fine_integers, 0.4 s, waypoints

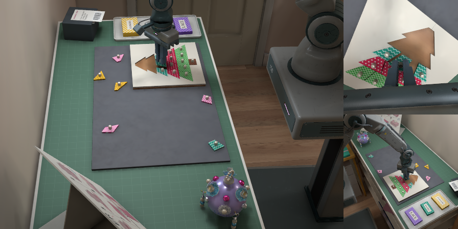R 525 -122 46, -1 -1 -100, 65 -76 0, 8. Camera 600 1119 924, -7 -74 -67, -100 7 3
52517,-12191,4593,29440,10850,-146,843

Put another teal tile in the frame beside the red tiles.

52440,-12073,3542,29445,10843,-151,561
